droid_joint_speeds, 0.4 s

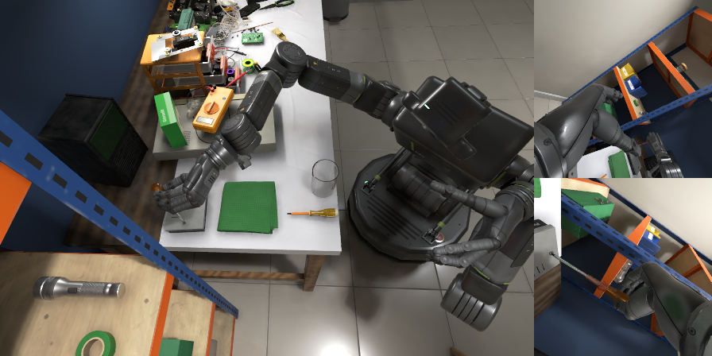R joints -24 136 66 77 56 -36 -29, 842 -338 947, 77 -61 -19, 60 79 -10, 15, tips 15 30 124, 20 59 125, 4 60 124, -12 59 121, -28 57 110. L joints 109 9 -11 136 27 -116 121, 529 98 1048, 57 -82 5, -82 -57 8, 96, tips 15 12 123, 21 -106 124, 4 -106 125, -13 -107 122, -28 -104 102. Torso joints 6. Camera 847 73 1530, -30 -42 -86, -74 67 -7

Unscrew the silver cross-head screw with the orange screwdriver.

[-0.11, 0.36, 0.03, -0.22, -0.36, -0.68, 0.50, 1.00, 0.000, 0.000, 0.000, 0.000, 0.000, 0.000, 0.000, 0.000, 0.000, 0.000, 0.000, 0.000, 0.000, 0.000, 0.000, -0.02, 0.00, 0.00, 0.01, 0.00, 0.00, 0.00, 0.00, 0.000, 0.000, 0.000, 0.000, 0.000, 0.000, 0.000, 0.000, 0.000, 0.000, 0.000, 0.000, 0.000, 0.000, 0.000, 0.003]
